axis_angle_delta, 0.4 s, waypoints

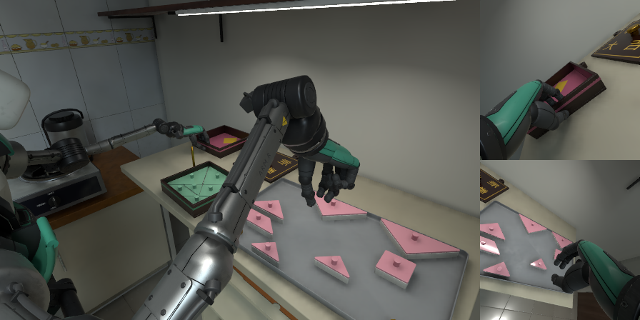R 534 -427 240, 0 0 -100, 99 -17 0, 18, tips 15 31 124, 24 63 125, 6 63 125, -10 40 66, -21 39 60. L 800 305 25, 41 -6 -91, -90 9 -42, 1, tips 20 -37 124, 29 -54 125, 4 -52 125, -13 -51 122, -28 -55 108. Base. Camera 156 -640 529, 60 66 -46, 73 -68 -3

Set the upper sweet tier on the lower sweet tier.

right position: 0.0 0.0 0.0; gripper: 1.8; thumb: 0.0 0.0 -0.1; index: 0.0 0.0 0.0; middle: 0.1 0.0 -0.1; ring: 0.0 0.0 0.0; little: 0.1 0.0 0.0
left position: 0.0 0.0 0.3; rotation: 0.39 -0.79 0.48 0.5; gripper: 0.0; thumb: -0.2 -3.4 -1.8; index: -0.9 1.8 -0.9; middle: 0.1 0.7 -0.4; ring: 0.1 0.5 -0.2; little: 0.1 0.0 0.0
base: 0.0 0.0 0.0
